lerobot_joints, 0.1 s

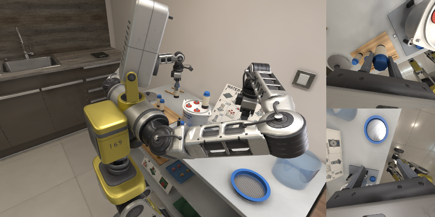R joints 137 53 -117 105 -61 96 107, 398 -254 353, 0 0 -100, -87 -50 0, 88. L joints 101 49 -95 76 -84 95 -14, 523 320 246, 0 0 -100, -66 -75 0, 39. Torso joints 416. Base. Camera -202 -550 767, 49 70 -53, 83 -56 3
{"right_j1.pos": 136.8, "right_j2.pos": 53.2, "right_j3.pos": -116.5, "right_j4.pos": 104.8, "right_j5.pos": -61.4, "right_j6.pos": 95.6, "right_j7.pos": 106.7, "right_grip.pos": 80, "left_j1.pos": 100.6, "left_j2.pos": 48.6, "left_j3.pos": -94.6, "left_j4.pos": 75.6, "left_j5.pos": -84.1, "left_j6.pos": 94.9, "left_j7.pos": -14.2, "left_grip.pos": 36, "t1.pos": 415.9, "forward.pos": 0.0, "left.pos": 0.0, "turn_left.pos": 0.0}

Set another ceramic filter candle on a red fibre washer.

{"right_j1.pos": 136.9, "right_j2.pos": 53.2, "right_j3.pos": -116.5, "right_j4.pos": 104.7, "right_j5.pos": -61.3, "right_j6.pos": 95.7, "right_j7.pos": 106.7, "right_grip.pos": 80, "left_j1.pos": 103.7, "left_j2.pos": 45.1, "left_j3.pos": -94.7, "left_j4.pos": 74.4, "left_j5.pos": -81.9, "left_j6.pos": 97.6, "left_j7.pos": 14.3, "left_grip.pos": 27, "t1.pos": 414.8, "forward.pos": -0.1, "left.pos": 0.0, "turn_left.pos": 0.0}
